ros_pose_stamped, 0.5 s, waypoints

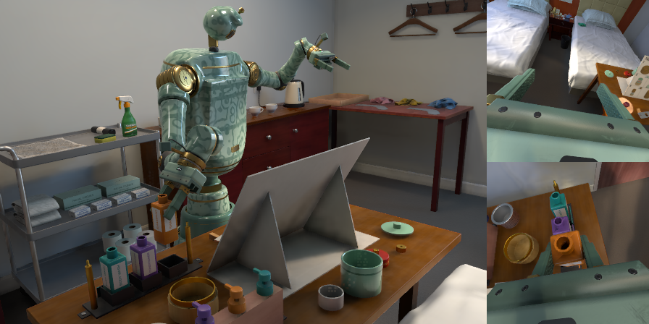R 381 -695 159, -16 -70 -70, -98 22 0, 43. L 458 349 430, 88 -26 -40, -28 -96 0, 110. Base. Camera 1043 -1398 534, -50 82 -27, 86 51 -4
right_pose: {position: {x: 0.3807, y: -0.6949, z: 0.1589}, orientation: {x: 0.577, y: -0.718, z: 0.243, w: 0.304}}
right_gripper: {position: 0.0430}
left_pose: {position: {x: 0.4579, y: 0.3493, z: 0.4300}, orientation: {x: 0.829, y: -0.120, z: 0.541, w: 0.076}}
left_gripper: {position: 0.1100}
base: {forward: 0.0000, left: 0.0000, turn_left: 0.000}

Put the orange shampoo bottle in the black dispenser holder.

right_pose: {position: {x: 0.3999, y: -0.7033, z: 0.1333}, orientation: {x: 0.564, y: -0.727, z: 0.242, w: 0.308}}
right_gripper: {position: 0.0371}
left_pose: {position: {x: 0.4576, y: 0.3497, z: 0.4300}, orientation: {x: 0.828, y: -0.121, z: 0.542, w: 0.076}}
base: {forward: 0.0003, left: 0.0005, turn_left: 0.000}
